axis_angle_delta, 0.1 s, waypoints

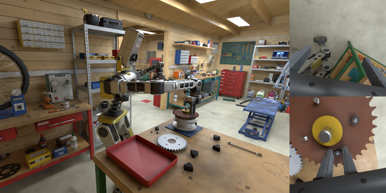R 567 -41 133, 0 0 -100, 58 82 0, 19. L 241 437 213, 0 0 -100, 98 -19 0, 110. Base. Camera 503 -1074 500, -25 93 -26, 96 27 3

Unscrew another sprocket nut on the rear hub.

right position: 0.1 -0.1 0.0; rotation: 0.00 0.00 -1.00 29.5
left position: 0.0 -0.1 0.0
base: 0.0 0.0 0.0
